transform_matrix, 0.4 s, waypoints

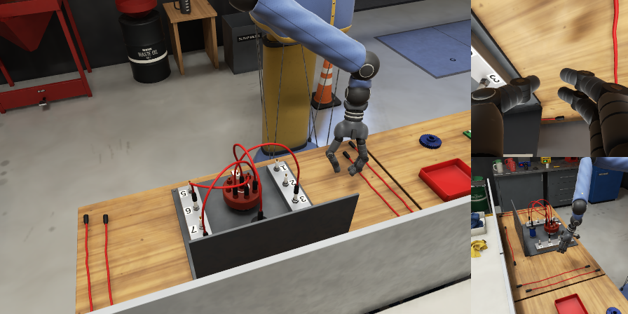R 864 -236 131, 31 -18 -94, 40 91 -4, 27, tips 0 -25 177, 15 24 178, -15 24 178. Base. Camera 1611 -833 1003, -72 19 -67, 29 95 -4
matrix: -0.862 0.404 0.307 0.864 0.366 0.914 -0.176 -0.236 -0.352 -0.039 -0.935 0.131; gripper: 0.027; thumb: 0.000 -0.025 0.177; index: 0.015 0.024 0.178; middle: -0.015 0.024 0.178
base: 0.000 0.000 0.000

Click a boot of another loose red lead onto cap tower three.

matrix: -0.996 0.027 0.089 0.737 0.026 1.000 -0.010 -0.126 -0.090 -0.007 -0.996 0.110; gripper: 0.026; index: 0.015 0.024 0.179
